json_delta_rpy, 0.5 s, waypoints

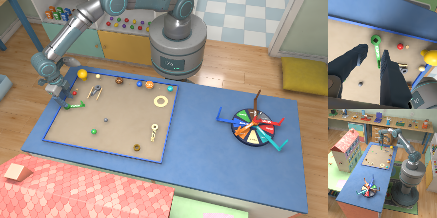R 574 -434 74, -10 2 -99, -99 6 10, 37. Base. Camera 1154 190 1009, -54 -14 -83, -22 97 -1

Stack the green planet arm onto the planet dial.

{"arm": {"position": {"x": 1.9, "y": -21.1, "z": -28.4}, "rotation": {"roll": -0.5, "pitch": 0.0, "yaw": -0.4}}}
